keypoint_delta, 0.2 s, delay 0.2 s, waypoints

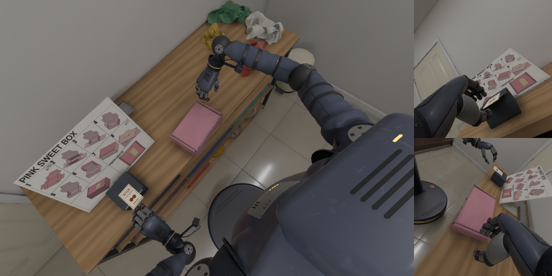R -9 745 503, 11 99 11, -68 15 -71, 40, tips 15 19 124, 21 74 125, 4 74 125, -13 75 122, -27 77 109. L -273 794 9, -66 55 51, 44 83 -33, 30, tips 15 -24 125, 21 -69 125, 4 -69 125, -12 -70 121, -28 -72 109. Base. Camera 1749, -4 93 36, 100 4 0

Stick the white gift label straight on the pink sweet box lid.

R501499499501500503495501497t500500500i500500500m500500500r500500500l500500500 L475522521494495504494484504t500500500i500500500m500499500l500500500 B500500500
